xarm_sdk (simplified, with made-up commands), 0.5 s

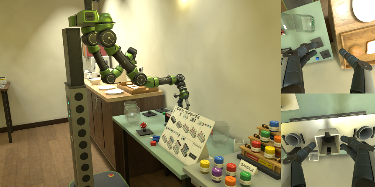R 654 -300 921, 1 1 -100, 0 100 1, 64, tips 0 -41 145, 12 40 147, -12 40 147. L 505 367 1131, 0 0 -100, 32 95 1, 59, tips 0 38 145, 12 -38 146, -12 -38 147. Base. Camera -431 -1948 1494, 39 89 -22, 91 -41 -4
right.set_servo_cartesian([653.6, -300.3, 921.0, 179.4, 0.4, -179.9])
right.set_gripper_position(434)
right.move_thumb(0.0, -41.4, 144.8)
right.move_index(11.5, 40.2, 146.6)
right.move_middle(-11.5, 40.1, 146.6)
left.set_servo_cartesian([505.1, 367.1, 1130.9, 179.7, 0.0, 161.2])
left.set_gripper_position(400)
left.move_thumb(0.0, 38.3, 144.9)
left.move_index(11.5, -38.3, 146.4)
left.move_middle(-11.5, -38.0, 146.7)
base.move(0.0, 0.0, 0.0)

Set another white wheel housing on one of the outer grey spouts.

right.set_servo_cartesian([627.6, -371.9, 990.7, 180.8, 4.7, -192.9])
right.set_gripper_position(439)
right.move_thumb(0.0, -41.3, 145.9)
right.move_index(11.5, 40.5, 146.6)
right.move_middle(-11.5, 40.5, 146.6)
left.set_servo_cartesian([505.0, 367.1, 1130.9, 179.7, 0.0, 161.2])
left.set_gripper_position(401)
left.move_thumb(0.0, 38.6, 145.0)
left.move_middle(-11.5, -37.9, 146.2)
base.move(0.0, -0.1, 0.0)
